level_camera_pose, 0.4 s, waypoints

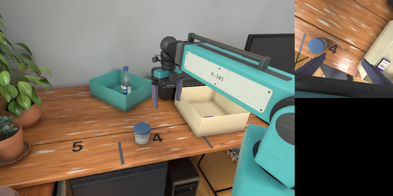R 109 442 758, 5 100 -6, 84 -1 55, 128. Camera 622, 1 49 87, 100 -3 0
R527610440505600494584499555128

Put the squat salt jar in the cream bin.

R502618424506600493576500565128
